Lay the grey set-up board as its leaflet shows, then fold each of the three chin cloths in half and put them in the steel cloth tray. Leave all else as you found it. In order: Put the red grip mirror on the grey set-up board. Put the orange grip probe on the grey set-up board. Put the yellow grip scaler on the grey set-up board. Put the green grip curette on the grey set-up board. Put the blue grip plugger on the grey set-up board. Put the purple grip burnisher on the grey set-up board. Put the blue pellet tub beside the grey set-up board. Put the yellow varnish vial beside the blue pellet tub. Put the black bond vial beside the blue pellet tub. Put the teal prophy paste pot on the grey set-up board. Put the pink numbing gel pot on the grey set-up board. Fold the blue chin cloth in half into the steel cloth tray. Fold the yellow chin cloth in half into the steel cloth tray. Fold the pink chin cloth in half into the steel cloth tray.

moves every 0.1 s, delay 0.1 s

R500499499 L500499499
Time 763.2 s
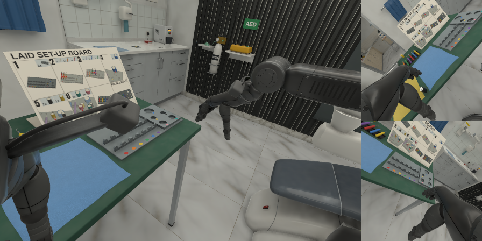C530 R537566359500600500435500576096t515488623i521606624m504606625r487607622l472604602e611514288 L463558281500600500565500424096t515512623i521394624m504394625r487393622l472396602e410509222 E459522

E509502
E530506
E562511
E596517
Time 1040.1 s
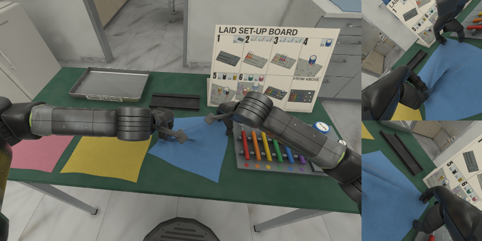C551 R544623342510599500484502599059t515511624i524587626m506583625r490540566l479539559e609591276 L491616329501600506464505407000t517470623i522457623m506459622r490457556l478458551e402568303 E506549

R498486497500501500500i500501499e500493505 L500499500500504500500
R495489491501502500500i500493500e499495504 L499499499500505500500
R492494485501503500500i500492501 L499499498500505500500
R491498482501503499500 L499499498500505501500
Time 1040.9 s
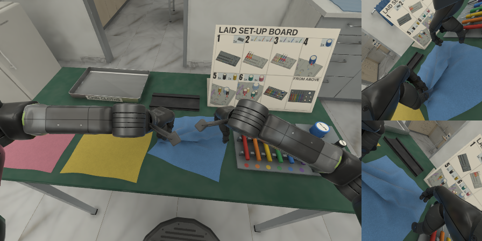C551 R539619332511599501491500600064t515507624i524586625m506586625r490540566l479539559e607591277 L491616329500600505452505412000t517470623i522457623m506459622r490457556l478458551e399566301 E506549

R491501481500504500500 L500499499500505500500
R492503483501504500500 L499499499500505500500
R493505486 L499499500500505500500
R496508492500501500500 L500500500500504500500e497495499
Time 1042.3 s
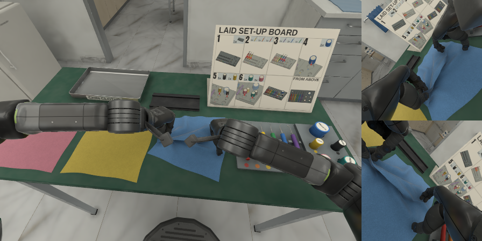C551 R534623324510599501497499600064t514507625i523586625m506586625r490540566l479539559e603597276 L491617329501600505442505419000t517470623i522457623m506459622r490457556l478458551e397564300 E506549

Ri501501500
L501499500
hold
hold
Ri501501501
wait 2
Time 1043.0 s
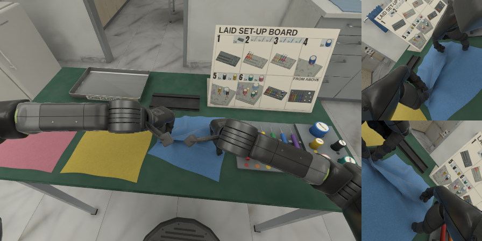C551 R534623324511599501497499600064t515507625i524586625m506586625r490540566l479539559e603597276 L491616329501600505442505419000t517470623i522457623m506459622r490457556l478458551e397564300 E506549

R501504498t501504500i500495500m500495501
R501505496t500510499i500491499m500489500
R501505495t500511500m500488500
R501504495t501511500i500489500m500488500
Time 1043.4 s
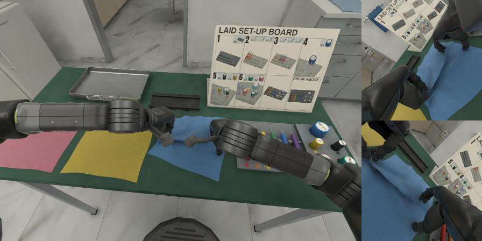C551 R534623324511599502497498600059t514509624i524584626m506581626r490540566l479539559e603597276 L491616329501600505442505419000t517470623i522457623m506459622r490457556l478458551e397564300 E506549

R502504496t501512500i500488500m500489500 L501500500
R502504496t501511500i500488500m500495500
R502505496t501511500i500487500m500496500
R501505496t501512500i500493500 L500499500
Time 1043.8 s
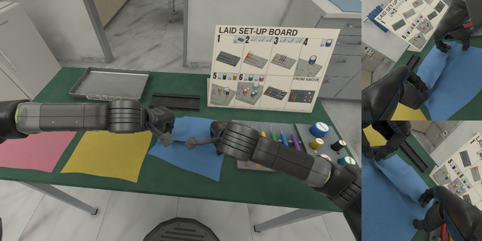C551 R534623322511599502497498600041t514516625i524576626m506567626r490540566l479539559e603597276 L491617329501600505442505419000t517470623i522457623m506459622r490457556l478458551e397564300 E506549

R501505495t501507499i500491499
R501506494t501508499
R501506494t502514497i499488498m500493498r500500499l500500499
R501505493t502523493i498482495m500488495r500500497l500500497
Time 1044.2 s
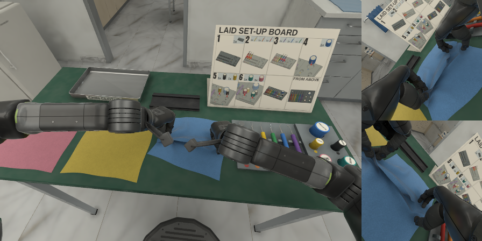C551 R534623321511599503497497600031t515524625i525574627m506566626r490540566l479539559e603597275 L491617329501600505442505419000t517470623i522457623m506459622r490457556l478458551e397564300 E506549

R501505492t503526490i497478494m499486494
R501505492t501515495i498483496m499492497r500500497l501500497
Rt500500501i499495500m500499501r500500497
R501503495t499494504i500497500m501502502r500500497l501501498
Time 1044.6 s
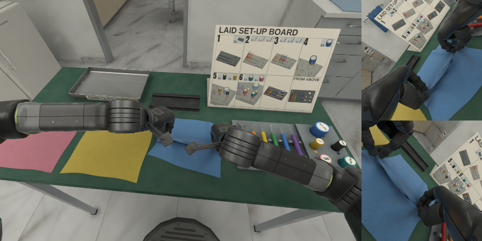C551 R534624320511599503497497600000t517548617i523560623m505552621r490540563l479539556e604598274 L491617329501600505442504419000t517470623i522457623m506459622r490457556l478458551e397564299 E506549

Rt499492504i500497500m501502502r500500497l500500498
Rt498492503m500501502r500500497l500500498
Rt499494502i500497500r500501498l500501498
Rt499495502m500501501l500501499
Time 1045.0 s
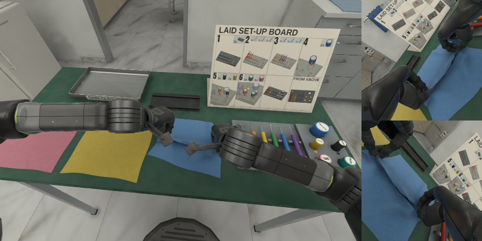C551 R534623319511599503497497600003t516540622i523561625m506554623r491540559l479540554e604598274 L491617329501600505442505419000t517470623i522457623m506459622r490457556l478458551e397564299 E506549

Rr499501501l500500501
Rt500497501r499501502l500500502
Ri500498500r500500503l500499503
Rr500500503
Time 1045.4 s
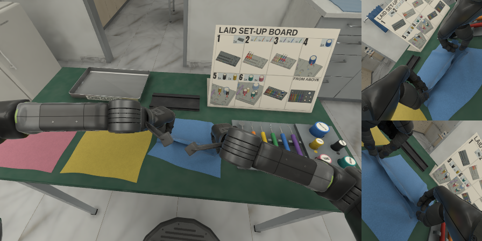C551 R534623319511599503497497600007t515536623i524561625m506555624r490541559l479540554e604598274 L491617329501600505442505419000t517470623i522457623m506459622r490457556l478458551e397564299 E506549

R501505497498500501500t501507498i499493499m500496499
R501506496498499502500t502519493i498487496m499491496r500500499
R501507496498499503500t504529486i497482493m499486493r500500497l500501498e507499495
R501508495498499503500t503523488i497481493m499488494l501501498
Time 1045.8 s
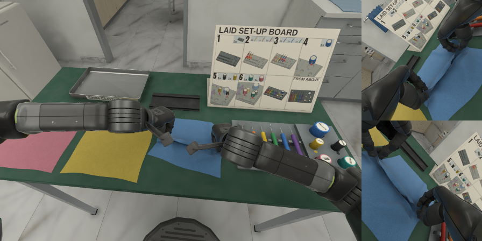C551 R535623320509600503497497600000t516543621i523560625m506551623r490541562l479539556e605598273 L491617329501600505442505419000t517470623i522457623m506459622r490457556l478458551e397564299 E506549

Rt501515492r500501497l501501498
Ri498483493r500501497l500501498
Rt497485506i501501500m500506504r499500500l500499500
Rt496490506m500501504r500498508l500498507
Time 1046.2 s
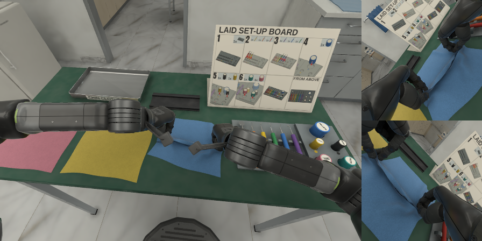C551 R535623320506600503497497600000t519551618i523557625m507546621r490542558l479541553e606597272 L491616329501600505442505419000t517470623i522457623m506459622r490457556l478458551e397564299 E506549

hold
Rt497497503i500502501m500499502
Rt498500502
Rt498501501
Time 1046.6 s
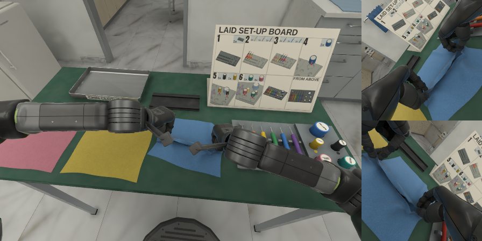C551 R535623319506600503497497600000t517545623i523559625m507546625r490540566l478539560e606597272 L491616329501600505442505419000t517470623i522457623m506459622r490457556l478458551e397564300 E506549

R500500500500500500500t498502500
Rt499509496i499494498m499494497r500501499l500500499
Rt501521489i498488495m498488493r500500497l501500497
Rt502530482i497483493m497484490
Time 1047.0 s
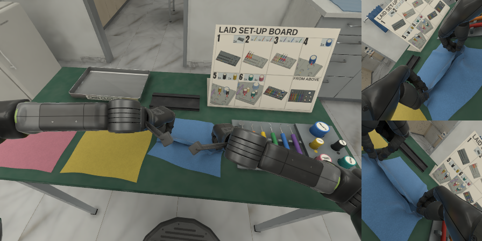C551 R534623319505600503497497600000t518547624i523559625m506546625r490540566l478539560e606597272 L491616329501600505442504419000t517470623i522457623m506459622r490457556l478458551e397564299 E506549

Rt502527484m498487491r500500497l501501497
Rt503524485r500500497l501500497
Rt503523486m499493495r500500497l501500498
Rr500500497l500500498
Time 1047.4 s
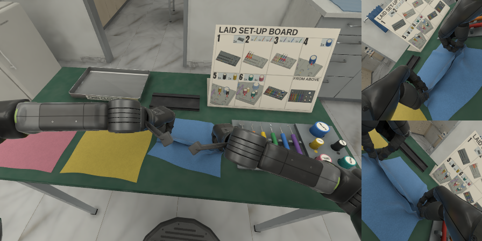C551 R534623319505600503497497600000t516553621i523558625m505538620r490540562l479539556e606597272 L491616329501600505442505419000t517470623i522457623m506459622r490457556l478458551e397564299 E506549

R501499500r500500497l500500498
R501497500r500501497l500500498
R500495500500499500500l500501498
R500493500
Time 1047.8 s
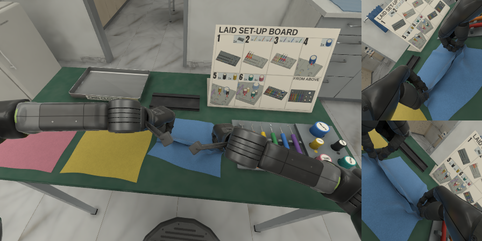C551 R535623319506600503497497600000t516553621i523558625m505538620r491540558l479539553e606597272 L491616329501600505442505419000t517470623i522457623m506459622r490457556l478458551e397564299 E506549

R500492500500499501500r499501499l500501499
R500492499500499501500l500501499
R500492499500498500500r499501499l500501499
R500492500r500502499
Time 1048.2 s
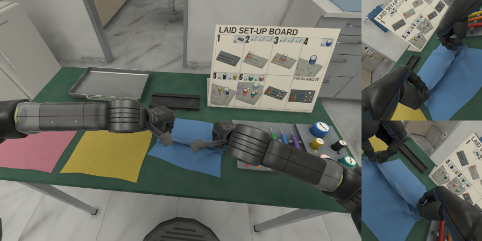C551 R534620319505600503495497600000t516553621i523558625m505538620r490541557l478541551e607596273 L491616329501600505442504419000t517470623i522457623m506459622r490457556l478458551e397564299 E506549

R501492500500499501500
R500492500500499501500
R501493500
R500495500500499500500t502518490i498487495m500500498r500501498l500501499
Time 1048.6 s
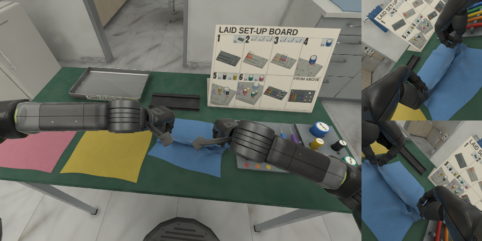C551 R535617320504600503493497600000t516553621i523558625m505538620r490543556l478541551e607595274 L491616329501600505442504419000t517470623i522457623m506459622r490457556l478458551e397564299 E506549

R500497499t501510494i499491497m500504500l500501498
R500498499t500501499i500496499m500507502r500501498
Rt499492502i501500500m500509504l500501499
Rr500499502l500499502
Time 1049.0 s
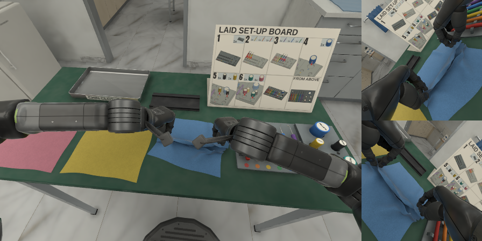C551 R534616320504600503492497600000t516553621i524559625m505541620r490544554l478542549e607594274 L491616329501600505442504419000t517470623i522457623m506459622r490457556l478458551e397564299 E506549

Rr500499504l501498503
Rr500498504l501498504
Rr500499503l501499503
Rt498496501r500499502
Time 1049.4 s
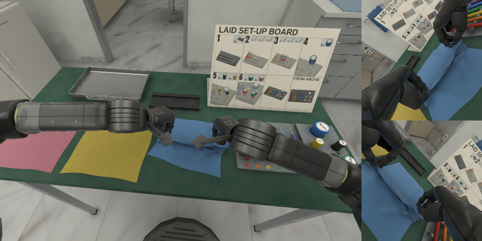C551 R534616320504600503492497600000t517550621i525560625m505545621r490542557l478541552e607594274 L491616329501600505442504419000t517470623i522457623m506459622r490457556l478458551e397564299 E506549

R501499500t498495501m499506503r500500502l501500502
R501499501t498487502i500503500m500512503l500500502
R503499504t498478503i500508501m500518503r500500502
R504499507500499499500t498476502i500510501m500517502l500500502
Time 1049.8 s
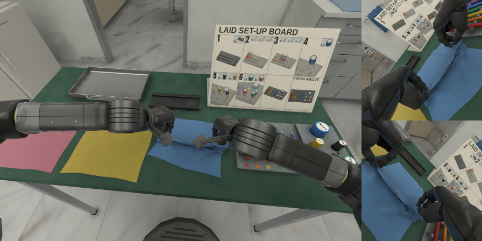C551 R535616320504600503492497600000t517546622i524560625m505549623r490542560l479540555e607594274 L491616329501600505442504419000t517470623i522457623m506459622r490457556l478458551e397564299 E506549

R506499510499499498500m501514501r500500502
R506500511499499498500t500493500l500500502
R506500512499499498500i499501499r499500502
R506500512499499498500l500500502
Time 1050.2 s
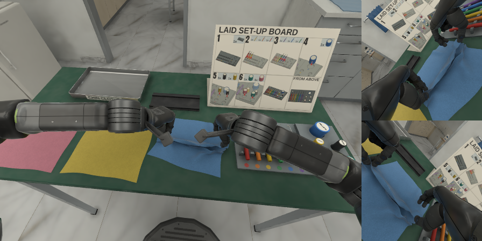C551 R537616324506600502491499600031t515523624i524570626m505569625r490542562l478540557e608593275 L491616329501600505442504419000t517470623i522457623m506459622r490457556l478458551e397564299 E506549

R506499511498499498500t500501500r500500502
R506500511
R505501510499499499500r500499501l501499501
R505504508r500499501
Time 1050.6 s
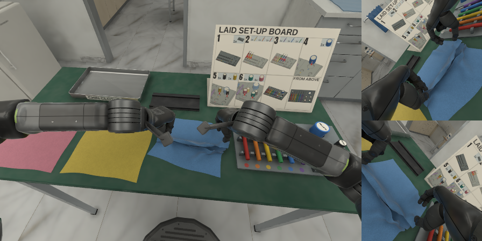C551 R539616329509600500490501599032t515523624i524570625m506570625r490542564l478540559e608591276 L491616329501600505442504419000t517470623i522457623m506459622r490457556l478458551e397564299 E506549

R503506506500499499500
R502510504r500499501
R500511502
R500510501
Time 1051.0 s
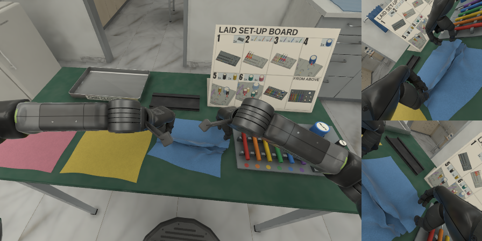C551 R541619332510599499489502599032t515523624i524570625m506570625r490540566l479539560e608591276 L491616329501600505442504419000t517470623i522457623m506459622r490457556l478458551e397564299 E506549

R500508500e501500499
R500505500
R501502500
Rt500501500m501499500
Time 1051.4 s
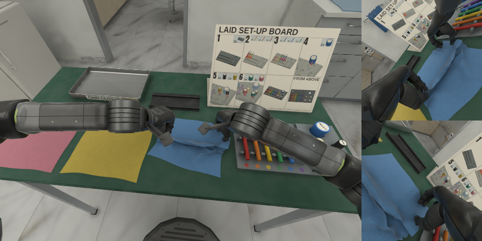C551 R541623333510599499489502599031t515523624i523569625m506570625r490540566l479539560e608592275 L491616329501600505442504419000t517470623i522457623m506459622r490457556l478458551e397564299 E506549

Rt501506499i500498500m500497499r500501498l500500499
Rt501510498i500496499m500495498r500500497l500500497
Rt500499500i500501500m500501500r500500501l500500501
Rt499495501r500500502l500500501
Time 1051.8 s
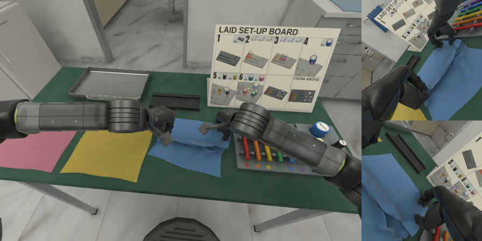C551 R541623333510600500489502599024t516529623i524568625m506567624r490540564l479539558e609592275 L491616329501600505442505419000t517470623i522457623m506459622r490457556l478458551e397564299 E506549

R500500500i500503501
R500500503i500503501
R501500506
R501500509i500505501
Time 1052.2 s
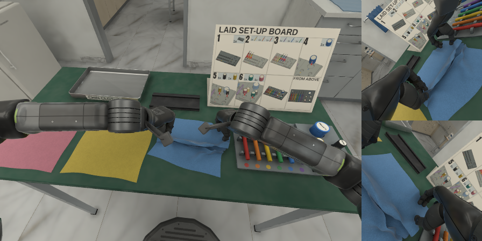C551 R541623334510600499489502599029t515524624i523567625m506570625r490540566l478539559e608592275 L491616329501600505442505419000t517470623i522457623m506459622r490457556l478458551e397564300 E506549

R501500510
R502500510i501506501
R502500511
R502500511i501507502
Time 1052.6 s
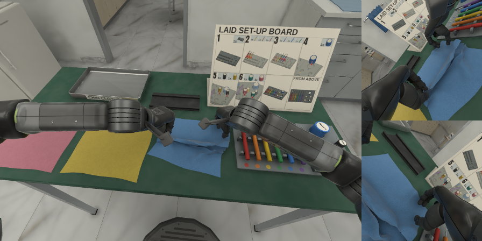C551 R541623337510600499488502599030t515524624i523567625m506570625r490540566l478539559e608591276 L491616329501600505442505419000t517470623i522457623m506459622r490457556l478458551e397564300 E506549

R501500511i501507502
R501501510
R502501510i501507501
R502501511
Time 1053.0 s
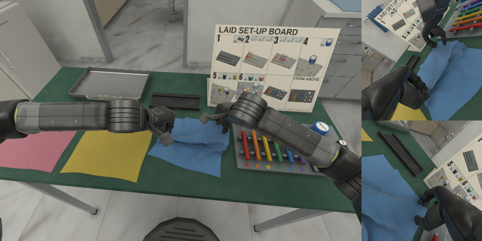C551 R541623342510600499488502599030t515524624i524568625m506570625r490540566l478539559e606591278 L491616329501600505442505419000t517470623i522457623m506459622r490457556l478458551e397564300 E506549

R502501511i501508501
R502501511i500508501
R502501511i500509501
R502501510
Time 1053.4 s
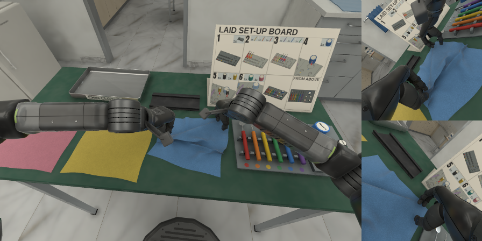C551 R542623346510600499488502599030t515524624i524569625m506570625r490540566l478539559e605590279 L491616329501600505442505419000t517470623i522457623m506459622r490457556l478458551e397564300 E506549

R502501509
R501501507
R501501505
R501501503i501507501
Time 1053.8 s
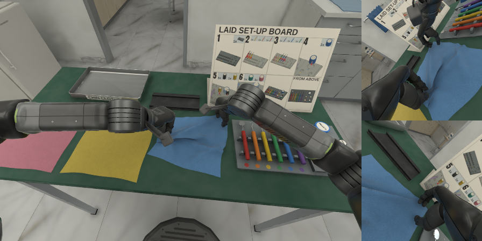C551 R542623349510600499488502599031t515524624i523570625m506570625r490540566l478539559e604590281 L491616329501600505442505419000t517470623i522456623m506459622r490457556l478458551e397564300 E506549

hold
hold
R501499501
R501495500
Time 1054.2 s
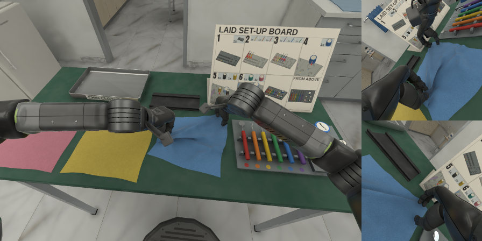C551 R542623350510600499488502599031t515524624i524570625m506570625r490540566l478539559e604590281 L491616329501600505442505419000t517470623i522456623m506459622r490457556l478458551e397564300 E506549

R500490499
R499486496i500499500
R497489491500501500500i499494499
R497494485501501500500
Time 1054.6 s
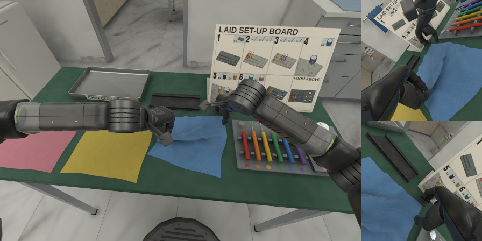C551 R542619349510600499489502599034t515524624i524575626m506570625r490540566l478539559e604589281 L491616329501600505442504419000t517470623i522457623m506459622r490457556l478458551e397564299 E506549

R496498481501501500500i500496499
R496499480e504501496
R495499481501501500500i500499500
R495500481
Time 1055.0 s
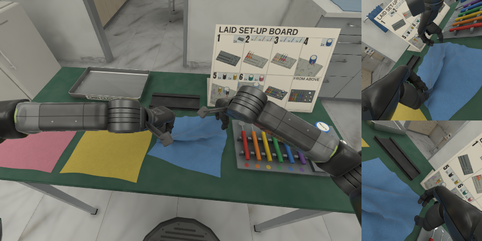C551 R540618342510600500490501600031t515524624i524570625m506570625r490540566l478539559e605590280 L491616329501600505442504419000t517470623i522457623m506459622r490457556l478458551e397564299 E506549

R494501480501501501500
R495500480
R495499480500501500500
R495500480500502500500
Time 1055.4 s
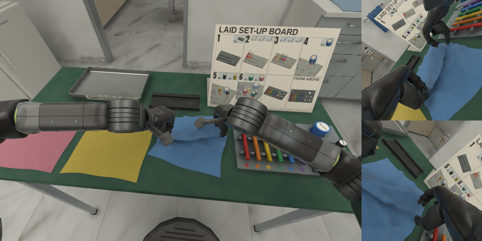C551 R538619334509600502491499600031t515524624i524570625m506570625r490540566l478539559e606591278 L491616329501600505442504419000t517470623i522457623m506459622r490457556l478458551e397564299 E506549

R495503482501501500500
R497505486
R499508491
R499510496
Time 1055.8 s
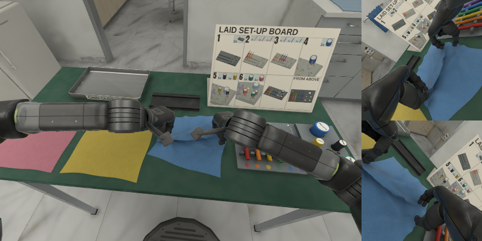C551 R536620328509600502493498600031t515524624i524570625m506570625r490540566l478539559e606594276 L491616329501600505442504419000t517470623i522457623m506459622r490457556l478458551e397564299 E506549

R500509499
R500506500
hold
hold
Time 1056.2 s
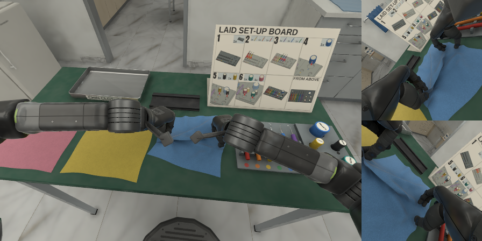C551 R536623328509600503493498600031t514523624i524569625m506570625r490540566l478539559e606595275 L491616329501600505442505419000t517470623i522457623m506459622r490457556l478458551e397564300 E506549

hold
R501503498501500500500
R501503496501500501500t501501501
R501503495501500501500i500501500
R501503496502500501500t502499501
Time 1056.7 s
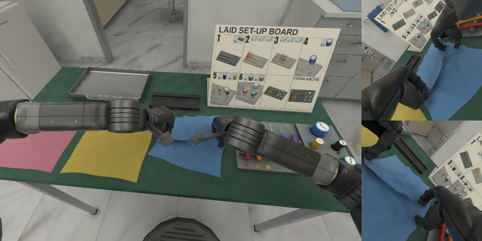C551 R536623327508600503493497600029t514526624i524569625m506570625r490540566l478539559e606595274 L491616329501600505442505419000t517470623i522457623m506459622r490457556l478458551e397564300 E506549

R501504496502500501500
R501504495502500501500t502496501
R501504495t502495501
R501504495501500501500t502493501
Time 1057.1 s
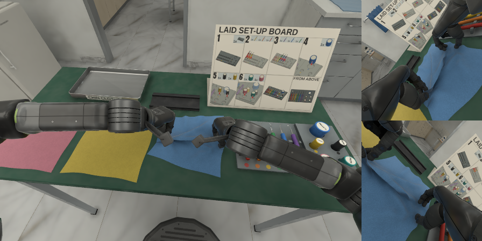C551 R536623326507600506493494600026t515529624i524570625m506570625r490540566l478539559e607596273 L491616329501600505442505419000t517470623i522457623m506459622r490457556l478458551e397564299 E506549

Ri500499500
Rt502490502
Rt502488502
Rt502487502
Rt502486502
Rt502485502
Rt502484502
